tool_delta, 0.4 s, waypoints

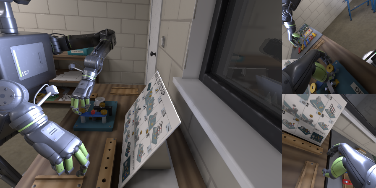R -169 356 286, -1 100 0, 98 1 -21, 50, tips 15 14 124, 24 79 125, 6 79 125, -10 41 66, -21 39 59. L -257 386 619, -2 100 0, 22 1 98, 31, tips 15 -23 124, 24 -70 125, 7 -70 125, -10 -40 64, -22 -39 59. Base. Camera 478, 2 43 90, 100 -6 0

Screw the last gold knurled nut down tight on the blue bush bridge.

R500500500t500500500i500500500m500500500r500500499l501500499 L501500499500500443500t500501500i500500500m500500500r500500502l501500499 B500500500
